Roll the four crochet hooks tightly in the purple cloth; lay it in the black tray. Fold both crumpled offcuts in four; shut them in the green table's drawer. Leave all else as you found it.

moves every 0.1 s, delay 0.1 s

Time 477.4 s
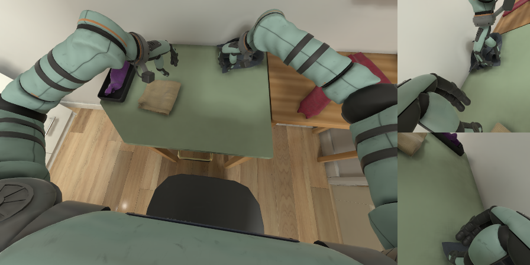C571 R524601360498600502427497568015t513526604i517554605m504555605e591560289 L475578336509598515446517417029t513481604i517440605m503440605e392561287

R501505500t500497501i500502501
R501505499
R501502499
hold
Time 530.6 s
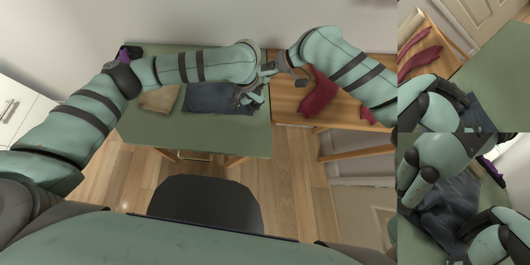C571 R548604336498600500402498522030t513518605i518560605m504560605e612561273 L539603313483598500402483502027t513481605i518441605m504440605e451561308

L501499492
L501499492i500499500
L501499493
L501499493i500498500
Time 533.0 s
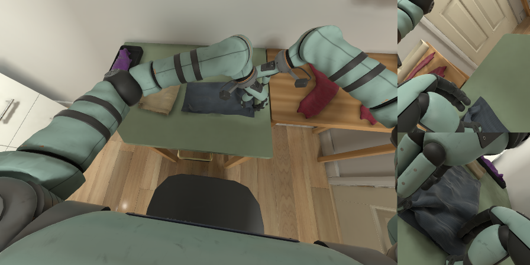C571 R548604336498600500402498522029t513518605i518560605m503560605e612561273 L542600313500600500403500523028t513481605i518440605m504440605e449566307

L499507501
Rm500501501 L499506501
L499503500
Ri499500500 Lt499500500
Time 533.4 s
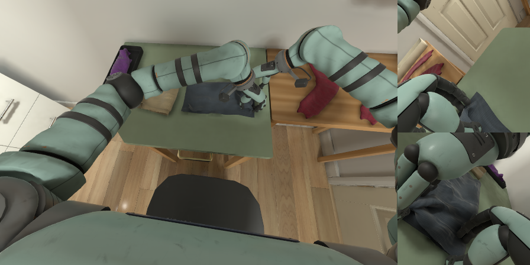C571 R548604336498600500402498522030t513518605i518560605m504560605e612561273 L542603314500600499403500522028t513481605i518440605m504440605e449568306

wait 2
Rt500501500m500500501
Rt500505500i500495500m500495500 Lt500495500i500505500m500504500
hold
Rt500505500i501495500m500495500 Lt500495500i500505500m500504500
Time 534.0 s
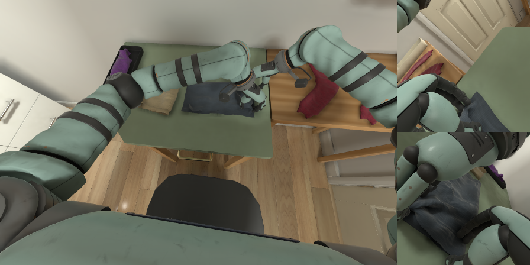C570 R548603336498600500402498522027t513519605i517559605m504559605e612561273 L542604314500600500403500522027t513480605i518441605m504441605e450568306

Rt500505500i500495500m500495500 L499501500t500495500i500505500m500505500
Rt500504500i500495500m500495500 Lt500495500i500505500
Rt500505500i500495500m500495500 Lt500495500i500505500m500505500
Rt500505500i500495500m500495500 Lt500494500i500505500m500505500
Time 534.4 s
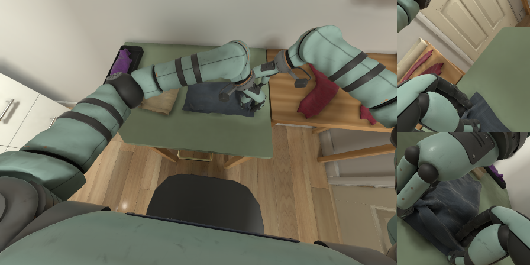C570 R548604336498600500402498522015t513525605i518553605m504553605e613561273 L542603314500600500403500522017t513477605i518448605m504447605e450568306

Rt500505500i500494500m500495500 Lt500493499i500505500m500505500
R500500500t500506500i500494500m500495500 Lt500493499i500506500m500505500
Rt500506500i500493500m500495500 Lt500493499i500506500m500505500
Rt500506500i500493499m500495500 Li500506499m500505500
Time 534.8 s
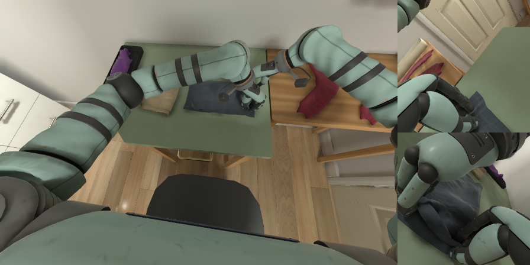C570 R548603336498600500402498522005t513530605i518548606m504547605e612561273 L542603314500600500403500522007t513472605i518454606m504452605e450568306

Rt500507500i500492498m500495500 Lt500498500i500507498m500505500
Rt500508499m500494500 Lt500499499m500506499
Rt499504499m500494500 Lm500506500
R500501499t500510497i499493497m500496498 L499501500t501495499i500501500m500501499
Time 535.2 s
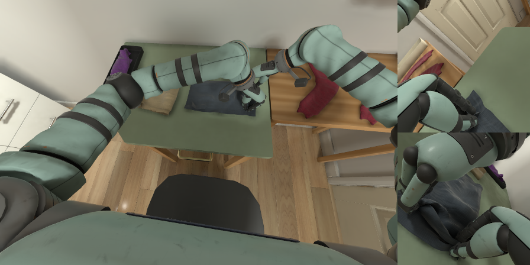C570 R548603336498600500402498522000t513532606i518544606m504543606e612561274 L542603314500600500403500522000t512471605i518459605m504457606e450568306

Rt500516495i499490496m500495497 Lt501489497i499504498m500501498
Rt501521493i498488495m500494496 Lt501485495i499507497m500502497
Rt501521493 Lt501484495i499508497m500504498
hold
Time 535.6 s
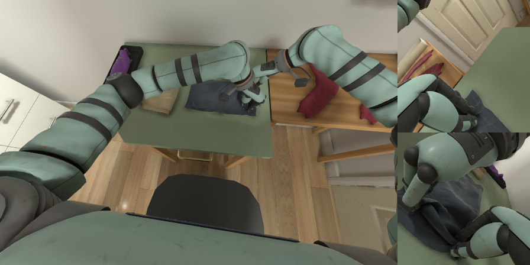C570 R548603336498600500402498522000t513533606i518543606m503541606e612561273 L542603314500600500403500522000t512471605i518460605m503459605e449568306

Ri499487495
R499501500
Lm501504498
Rt502521493 Lt502484495
Li498508496
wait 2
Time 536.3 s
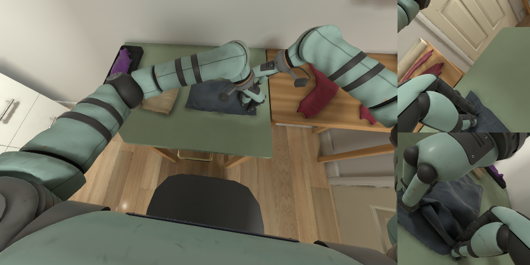C570 R548603336498600500402498522000t512532606i517543606m503541605e612561274 L542603314500600500403500522000t512470605i518458605m504458605e449568306

Lt502485495
Li500510496
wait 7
R499498499 L498498499
R498495500 L497495500
R497492500 L496492500
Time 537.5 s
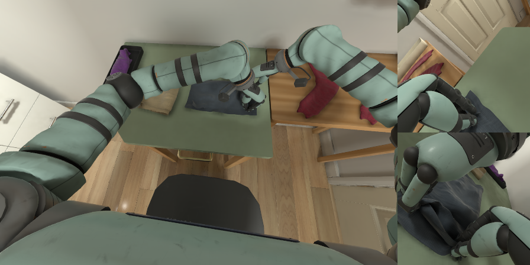C570 R547603336498600500402498522000t512533606i517543606m503541606e612561273 L542603314500600500403500522000t512469605i519458605m504458605e449568306

R495490499 L495490499
R491487499 L491487499
R487485499 L487485499
R485484500 L485484500e489496502
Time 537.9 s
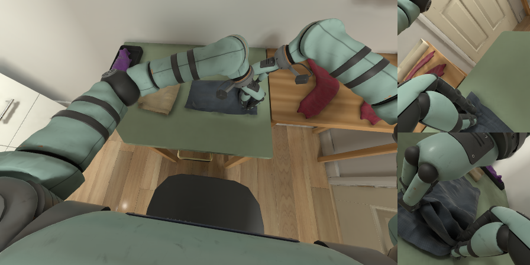C571 R545599336498600500402498522000t512533606i517543606m503541606e612559274 L539600314500600500403500522000t512469605i519458605m504458605e447566307

R485484501 L485485501e490496501
R491490500 L491490500
L496496499
R499499499
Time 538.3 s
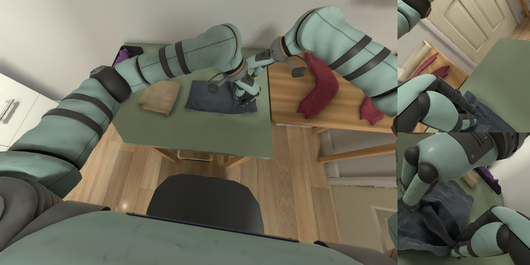C570 R540594337499600500402499522000t512533606i517543606m503541606e610556277 L535594315500600500403500522000t512469605i519458605m504458605e442564308

hold
hold
hold
L507501498
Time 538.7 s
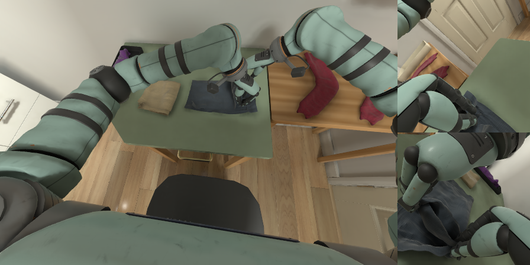C570 R540594337498600500402498522000t512533606i517543606m503541606e609557277 L534594315500600500403500522000t512469605i519458605m504458605e442564308

L515503497
L517504497
L515504497
L509502498
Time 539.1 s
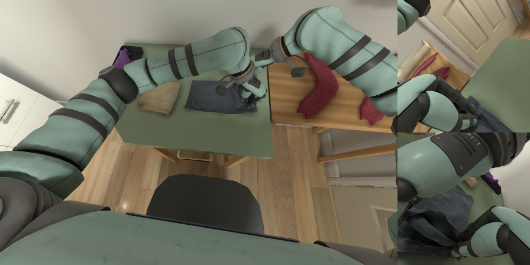C570 R540594337498600500402498522000t512533606i517543606m503541606e609557277 L540596314500600499403500522000t512469605i519458605m504458605e447564307

hold
hold
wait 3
Lt501493497i499501499m500498499
Lt501508500i499486501m500489500
